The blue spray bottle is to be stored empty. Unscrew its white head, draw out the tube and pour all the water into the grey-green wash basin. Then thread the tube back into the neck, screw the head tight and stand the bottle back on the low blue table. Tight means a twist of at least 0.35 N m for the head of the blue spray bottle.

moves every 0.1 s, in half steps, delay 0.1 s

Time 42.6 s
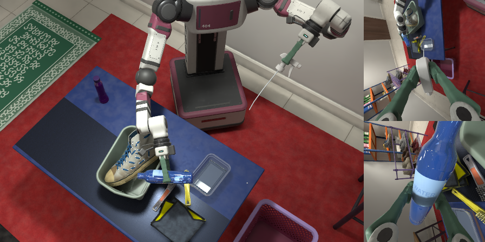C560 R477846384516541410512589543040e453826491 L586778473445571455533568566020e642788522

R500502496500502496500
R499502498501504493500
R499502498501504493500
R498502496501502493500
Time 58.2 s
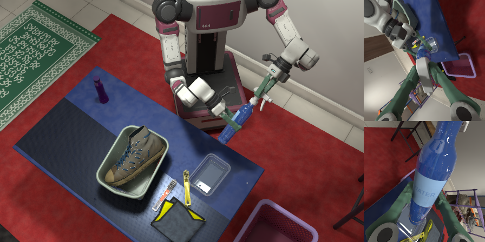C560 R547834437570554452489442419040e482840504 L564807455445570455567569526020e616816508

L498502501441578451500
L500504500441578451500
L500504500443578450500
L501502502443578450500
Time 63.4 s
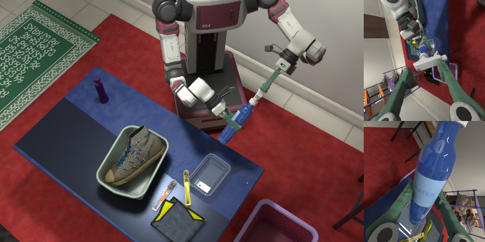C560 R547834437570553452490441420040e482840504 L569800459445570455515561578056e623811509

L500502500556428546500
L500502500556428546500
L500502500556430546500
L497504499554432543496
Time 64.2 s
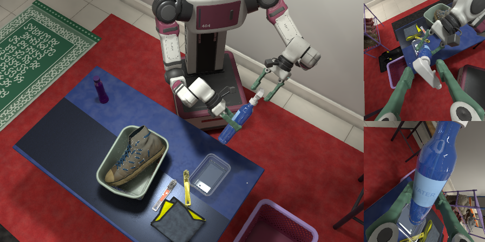C560 R547834437570553452490441420040e482840504 L564807455445571456435498576052e615817508

hold
L501500502498500501460
L500502500500500500460
L500502500500500500460
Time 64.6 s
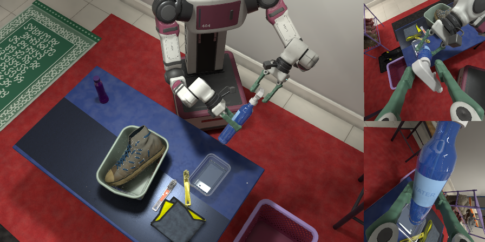C560 R547834437570553452490441420040e482840504 L564807455445571455435498576041e615817508

L500502500500500500460
hold
hold
hold
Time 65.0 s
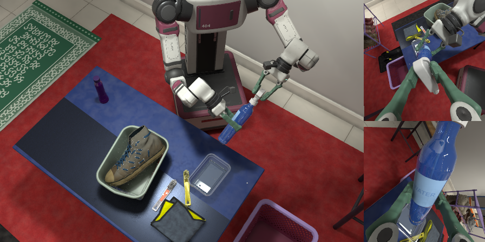C560 R547834437570553452490441420040e482840504 L564807455445571455435498576023e615817508

hold
hold
hold
hold
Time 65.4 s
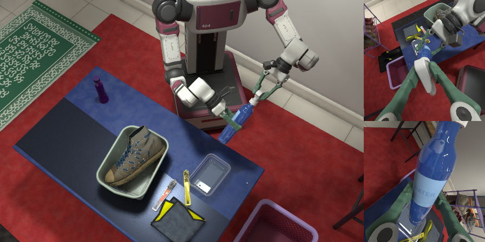C560 R547834437570553452490441420040e482840504 L564807455445571455435498576021e615817508

L500500500475530480500
L500500500452560461500
L500500500445570455500
L500502500445572455500
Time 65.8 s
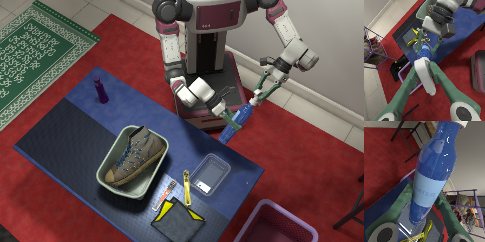C560 R547833437570553452490442419040e482840504 L564807455445570455470534589020e615817508

L501502502444572454500
L501502502444570454500
L501502502446570453500
L500502500446572453500
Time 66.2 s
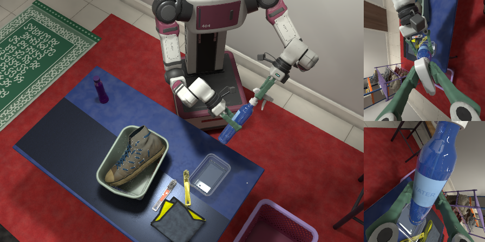C560 R547834437570553452490442420040e482840504 L564807455445570455532568566020e615817508

L500502500446572453500
L500500500444570454500
L501500502445570455500
L501500502445570455500
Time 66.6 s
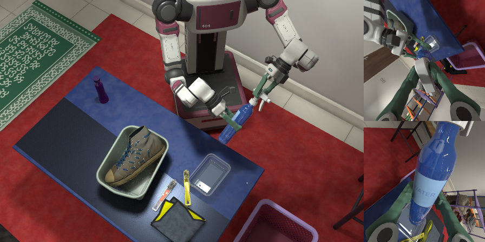C560 R547833437570553452490441420040e482840504 L564807455445571455577563506020e615817508

L500502500444572454500
L500502500444572454500
L500500500445572455500
L501500502447572455500
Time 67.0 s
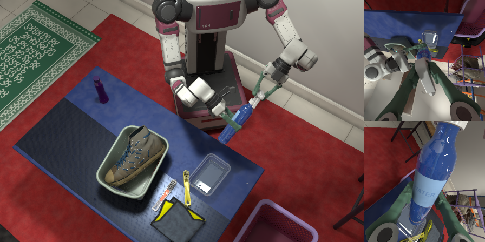C560 R547834437570553452489442419040e482840504 L564808454445570454575516436020e615817508

L501502502447572455500
L501502502447572455500
L501502502447572455500
L501502502446572453500
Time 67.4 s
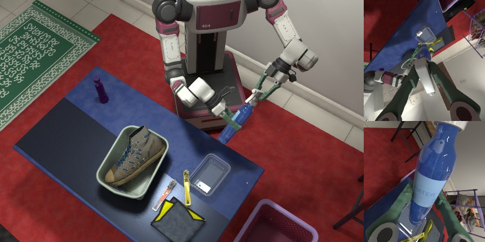C560 R547834437570553452489442419040e482840504 L564808454445570454535469411020e615817508

L501502502446572453500
L501502502450568456500
L501502502462552464500
L501502502474536474500
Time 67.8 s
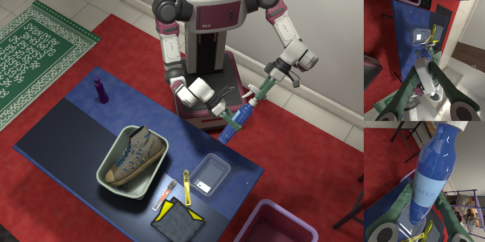C560 R547834437570553452489441420040e482841504 L563808454444569454480435426020e615818508

L501502502488520486500
L501500502497508493500
hold
hold
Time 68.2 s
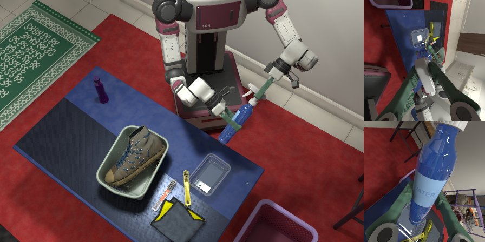C560 R547833437570552451488441420040e482841504 L563808454444570455471433432020e615818508

L503502501494510491500
L503502501488516487500
L503502501491512489500
hold
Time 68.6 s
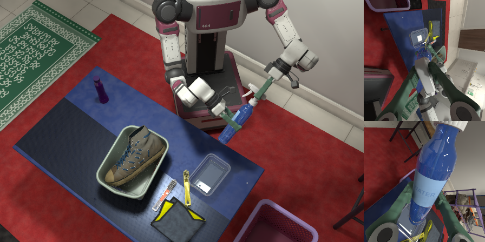C560 R547833437570552451488441420040e482841504 L563808454444570455464431438020e615818508

hold
L501502502498502496512
hold
hold
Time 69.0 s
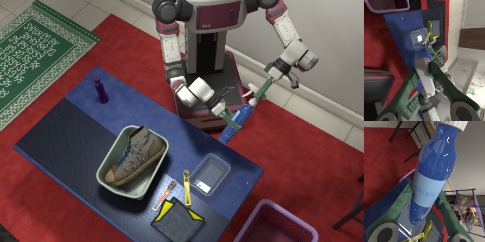C560 R547834437570552451488441420040e482841504 L563808454444569455464430438020e615818508

hold
hold
hold
hold
